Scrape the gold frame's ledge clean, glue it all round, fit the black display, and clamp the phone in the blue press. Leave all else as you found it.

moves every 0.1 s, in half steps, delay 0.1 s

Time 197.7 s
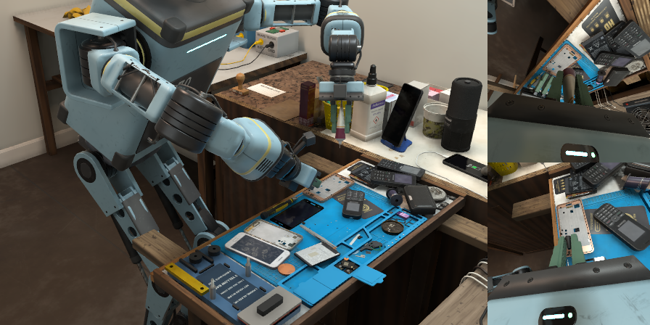C528 R546686568556562555571500429011e475607488 L562664594500592460595487470022e564607693

L503532504510548465500
L501534503510540470500
L500534500507532477500
L497538496503522484500
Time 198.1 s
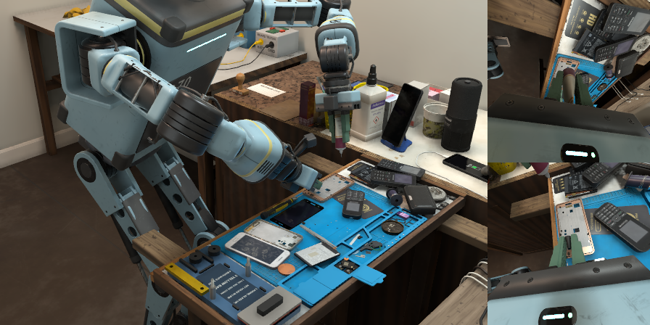C528 R546687569556562555570500429011e476609489 L563671595510593465574469440022e565607690

L495538496503512490500
L494536495
L495528493500502500500
L497516496
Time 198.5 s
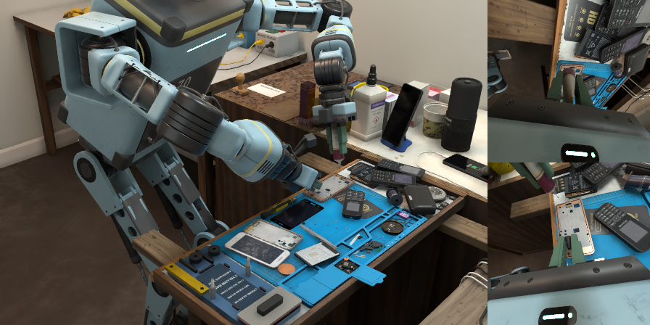C528 R546687569556562555570500429011e476609489 L561679594513593465567466434022e566611687

hold
hold
hold
R501510503
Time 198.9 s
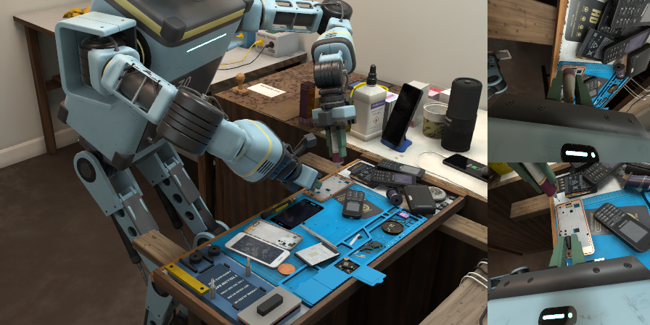C528 R546687569556562555570500429011e476609489 L561681593513593465566466434022e566612687

R503518504
R503520504
R503516504 L500500500
R501512503 L499506497
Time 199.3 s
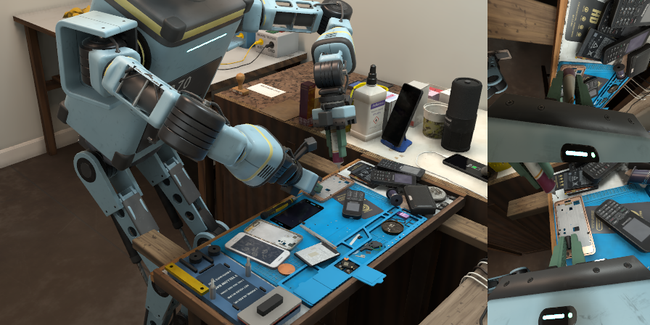C528 R547690569556562555570500429011e476611490 L561681593513593465567466434022e566612687

R500508500500502500500 L499514497
L501516498
L503512499
L500508500
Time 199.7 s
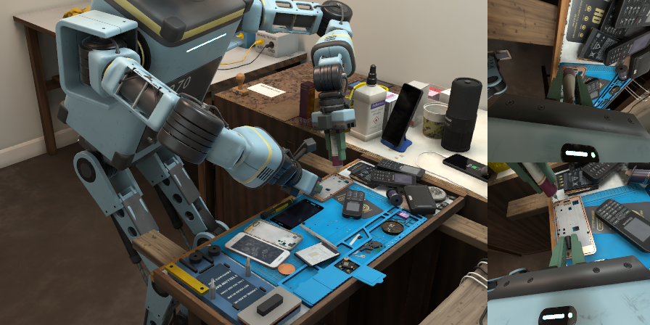C528 R547690569557561555570499429011e476613490 L561683593512593465567466434022e566613686

L500504500e502496496
hold
L500504500502500501509
L500504500500500500507
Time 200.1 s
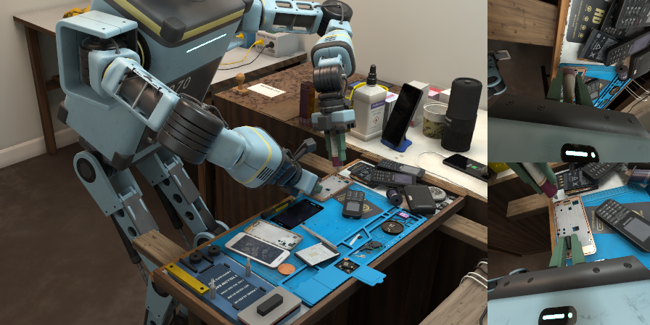C528 R547690569557561555570499429011e476613490 L561683593513593465567466434022e566613686

L501504503
hold
hold
L502504501
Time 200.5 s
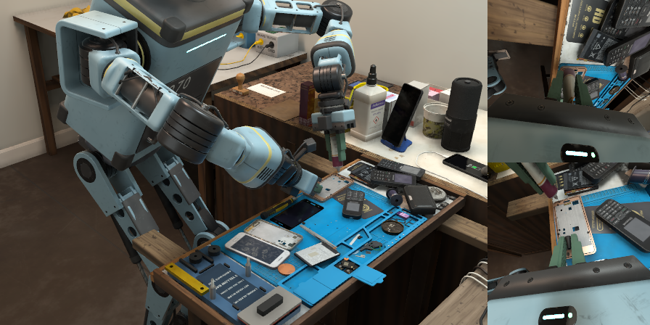C528 R547690569557561555570499429011e476613489 L561683593513592464566465434022e566613686

L505504498
L509504495
L510504494
L510504494
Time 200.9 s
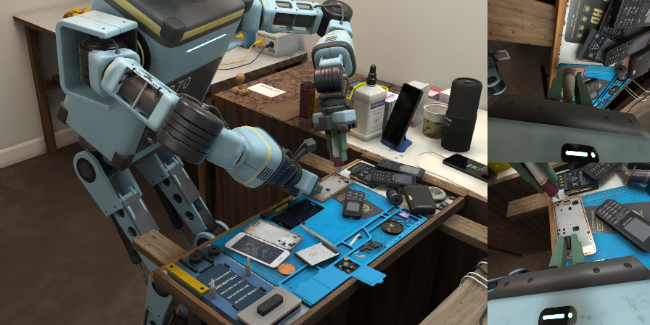C528 R547690569557561555570499429011e476613490 L562683592513593464566465434022e566613686

L508504493
L509504491
L509504491
L508504493
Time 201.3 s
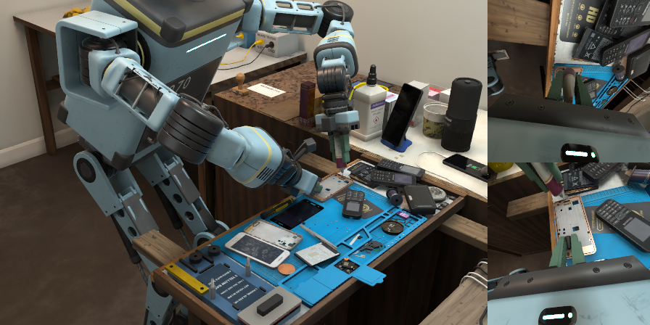C528 R547690569557561555570499429011e476613490 L564683591513593464566465434022e566613684

L510504494
L510504494
L508504493
L509504491
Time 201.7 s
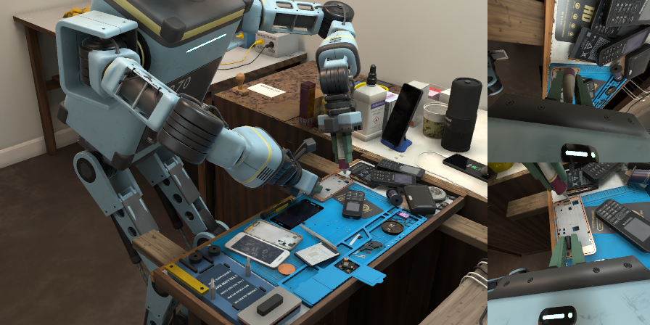C528 R547690569557561555570499429011e476613490 L565683589513593464566465434022e567613683

L509504491
L508504493
L510504494
L510504494
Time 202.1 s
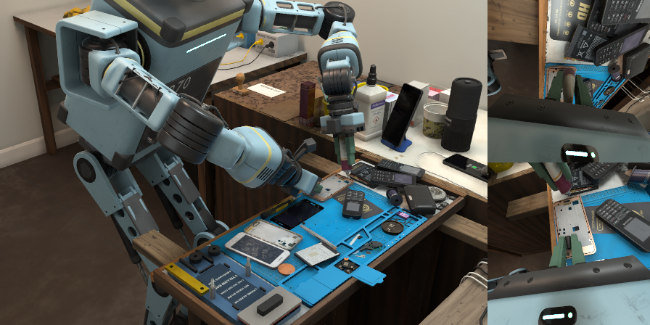C528 R547690569557561555570499429011e476613490 L567683588513593464566465434022e567613682

hold
hold
hold
L500494500502500501509
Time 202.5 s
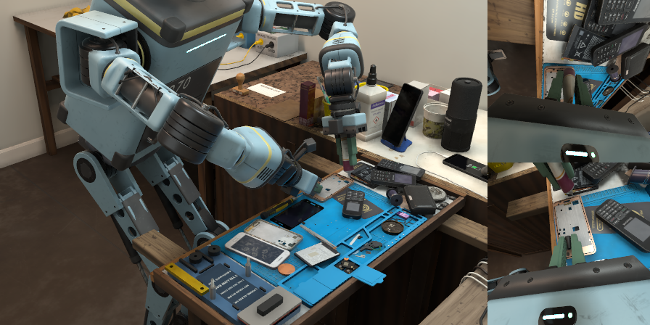C528 R547690569557561555570499429011e476613490 L568683587513593464566465434022e567613681

L497486501
L486478502
L472480506
L463480508500500500509
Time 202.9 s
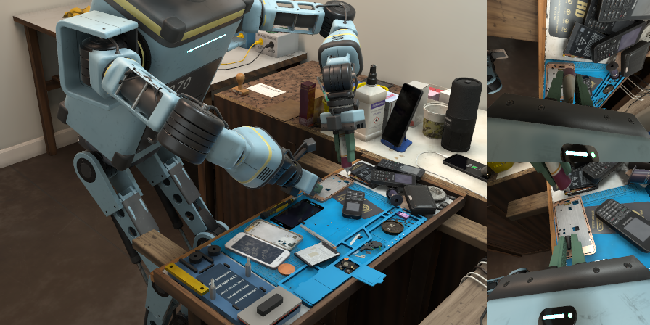C528 R547690570557561555570500429011e476613489 L565680588513593465567466434022e567612681

L460482509e500490504
L465486507e501490503
L472490506500500500500e500494500
L485496504
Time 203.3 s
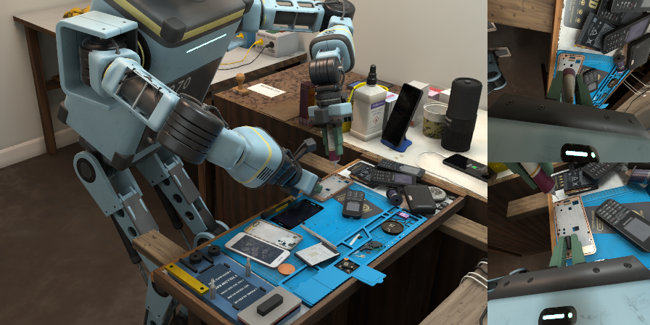C528 R547690570557561555570499429011e476613489 L558677590513593465567466434023e567610682

hold
hold
L500500500
R498506499500500500500
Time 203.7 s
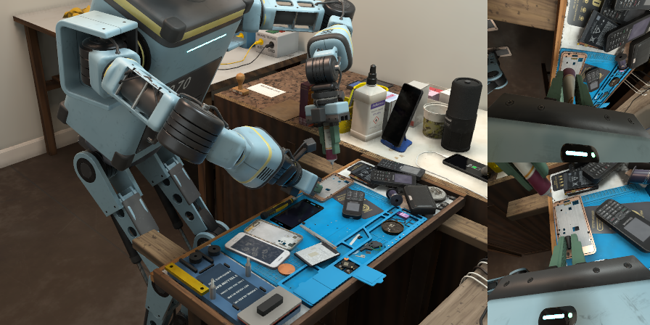C528 R547690570557561555570500429011e476613489 L556676590513593465567466434023e567610682

R498498499500500496500 L500496500498494504500
R495486497502500487500 L502490501497488510500
R491464496502502474500 L502484501495480515500
R488448492502502463500 L500478500494472522500
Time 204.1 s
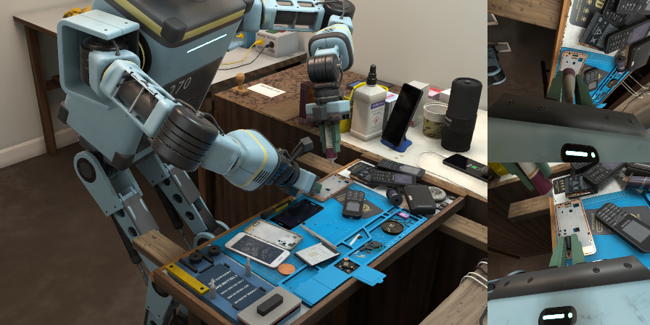C528 R546688569561557556570495428011e473616488 L556675590510593465572468438023e567610683

R487434491504502455500 L500472500491462527500
R487426491506502452500 L502466501490454533500
R485422490505504449500 L502462501490450538500
R483422489506504447500 L502462501490448538500
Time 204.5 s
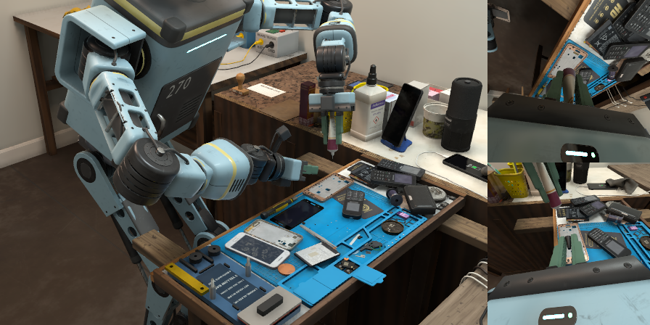C528 R543674567577533555563475427011e455630482 L557668590502592461592483465023e566609687

R482420487506504447500 L501462498492448539500e495490515
R480422486506504447500 L499462497494450539500e496488513
R480428490504502451500 L497464496498456537500e497490510
R482438491503502457500 L497468496499462535500
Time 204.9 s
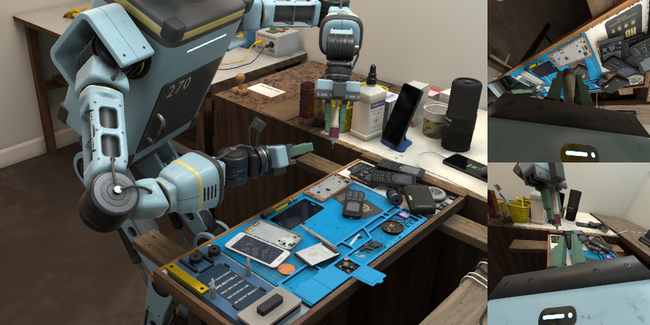C528 R539657564584501554548456424011e435649485 L557660590492589455599510502023e565608691

R484438492504502460500 L497468496499462533500
R482438491505504458500 L496466494500458536500
R483440489504504460500e455592634 L493464492500456540500
R494450495502504468500e487558600 L491462491501454543500
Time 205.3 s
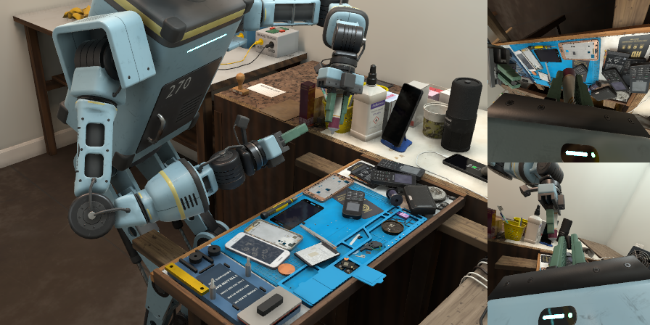C528 R535645563582475552532445423011e420670505 L556653589483586451588536532023e564607692

R507460504502502477500e515532561 L492460489505454545500
R519472511 L489460486508456546500
R520484514502500496500 L486460484508456546500
L486458484508456546500e502486496
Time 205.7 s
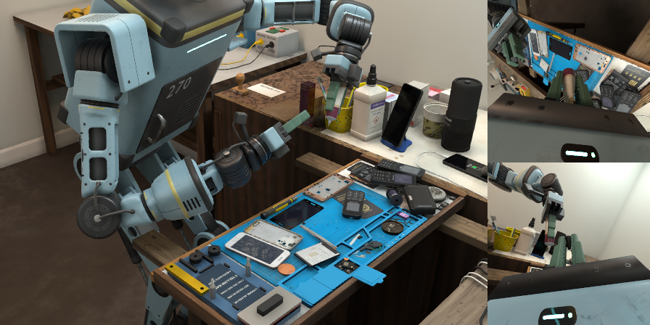C528 R537637563578463551523442422011e421678519 L554645586472580448556558559023e565605692

R503500504 L485458486509456549500
L484460483514458549500
L483460480516460550500
L481460480516462550500
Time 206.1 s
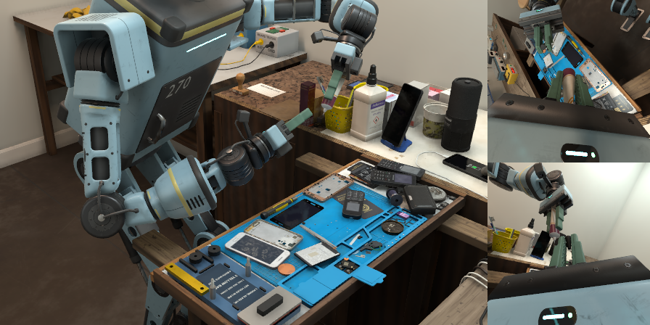C528 R538637564578463551523442422011e423678519 L550636583462573444512564576023e565603690

L481460480517462548500
L480464481516466544500e504486487
L482470482513472537500e503484490
L485482481510478529500
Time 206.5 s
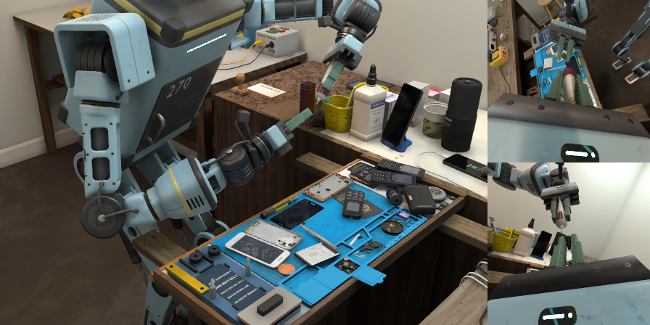C528 R538637564578463551523442422011e423678519 L546628578453566441470551581023e566601687

L486492480507484521500
L486508480504492511500
L486514484
L491510491500500500500
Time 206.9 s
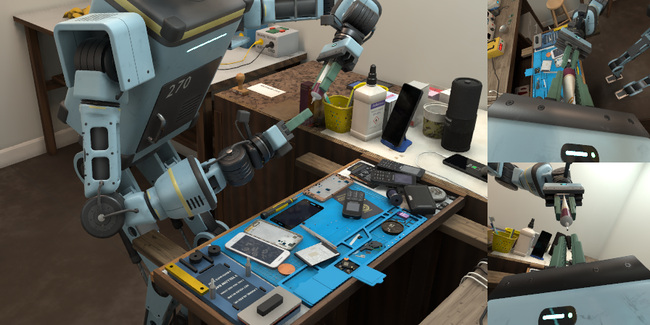C528 R538637564578463551523442422011e423678519 L543627574451562439457543579023e567600684

hold
hold
L496502498
L491506496
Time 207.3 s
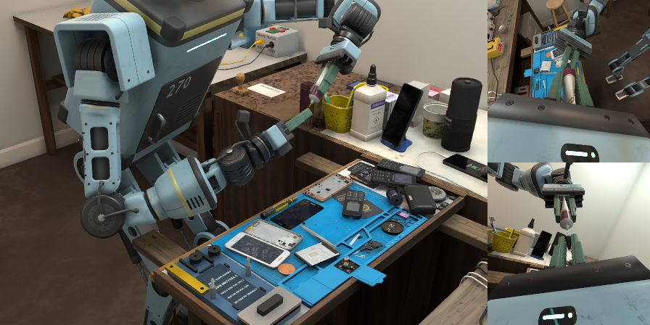C528 R538637564578463551523442422011e423678519 L542628573451562439457543579023e567600683

L492508494
L494506495
L495506493
L495506493
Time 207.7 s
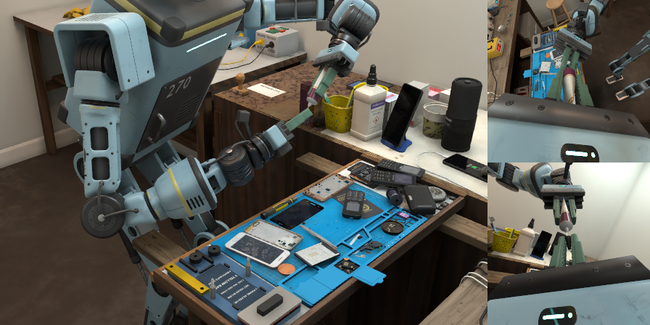C528 R538637564578463551523442422011e423678519 L540629572451562439456543579023e568601682

L497504496
hold
hold
L497504496
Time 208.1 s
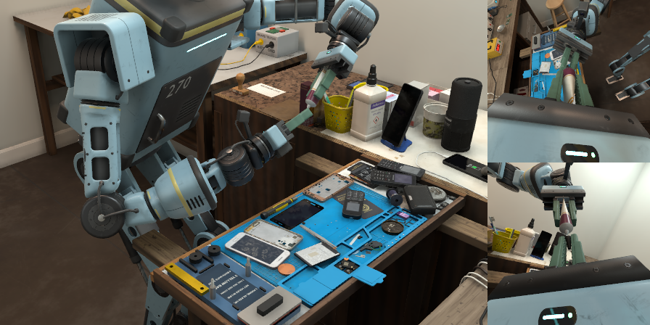C528 R538637564578463551523442422011e423678519 L540630572451563440457543579023e568601682

L495506493
L496506494
hold
hold
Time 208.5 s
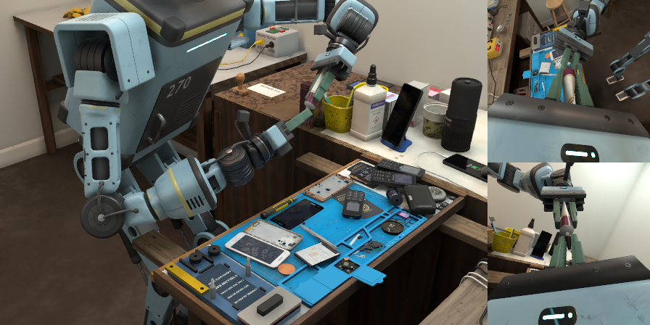C528 R538637564578463551523442422011e423678519 L539631571451563440457543579023e568601681

hold
L501502498
L504504497
hold
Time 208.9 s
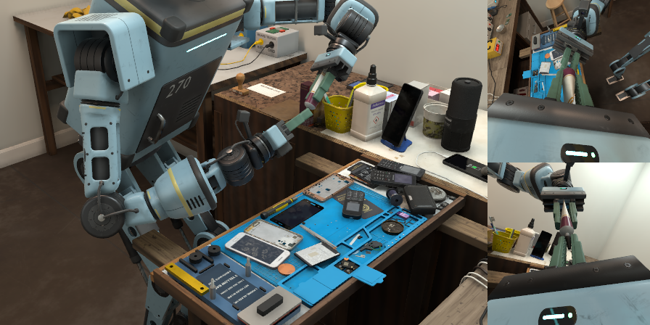C528 R538637564578463551523442422011e423678519 L539631570451562440457543579023e568601680

hold
hold
L497504496
L495506493
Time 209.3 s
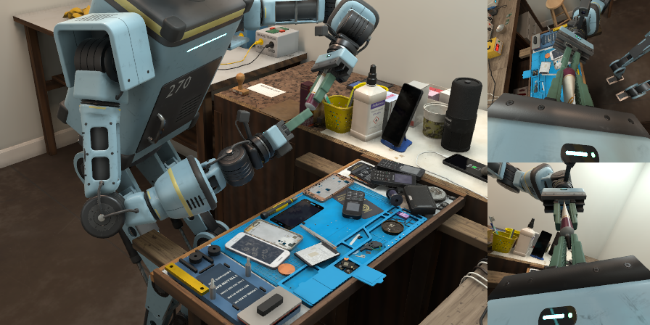C528 R538637564578463551523442422011e423678519 L540632570450562439457543579023e568602680

L496506494
hold
hold
L496500498
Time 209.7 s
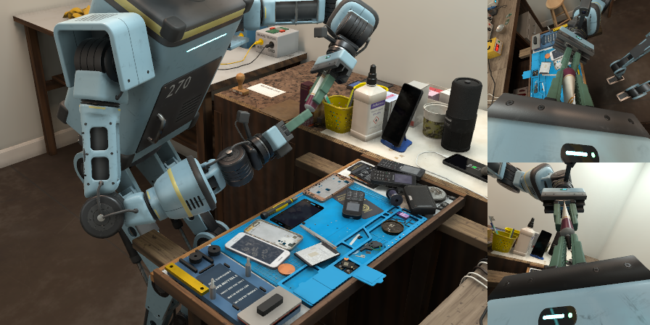C528 R538637564578463550523442422011e423678519 L539632569451562439457543579023e568602679

L495500497
L494500499
L496502500
L497504501
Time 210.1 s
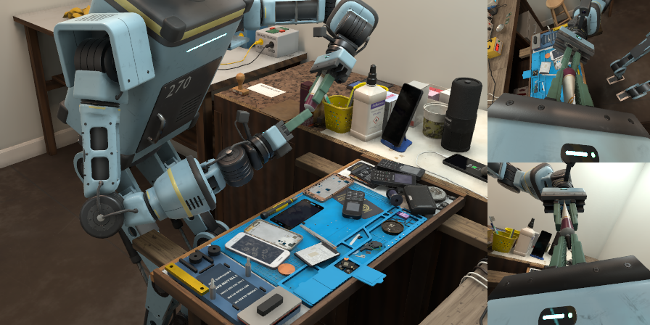C528 R538637564578463551523442422011e422678519 L539632569451563439457543579023e568602680

L499506502
L500506500
hold
L501504498
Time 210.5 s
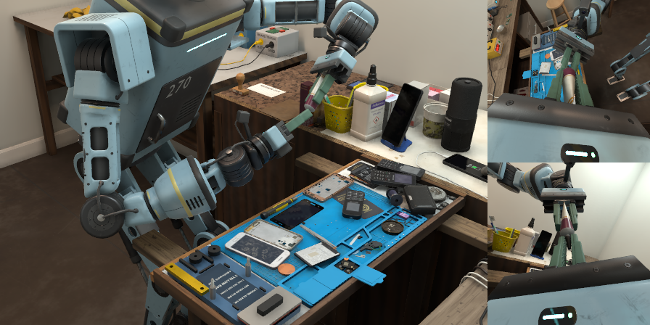C528 R538637564578463551523442422011e423678519 L539632570451562439456543579023e568602680

L502504496
R501496503 L503504495
L503502495
L500500496
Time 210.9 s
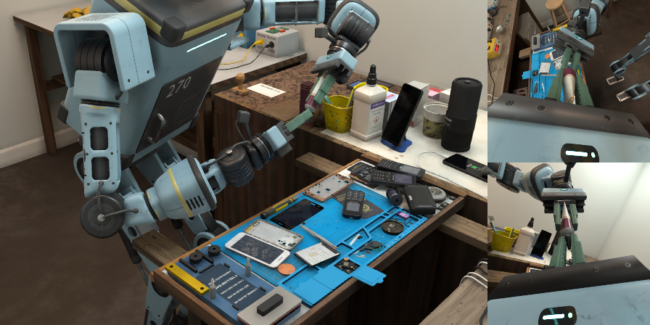C528 R538637564578464550523442422011e423678519 L539632569450562440457542580023e568602679

L498500495
L497500496
L495500497500498500500
hold
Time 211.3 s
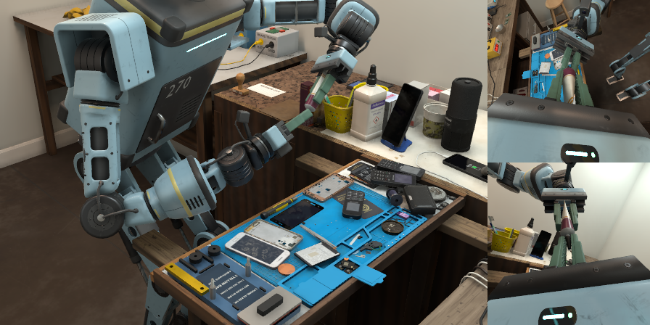C528 R538637564578463550523442422011e423678519 L539632569450563440457542580023e568602679

L496502500
hold
L498504499
L499504497
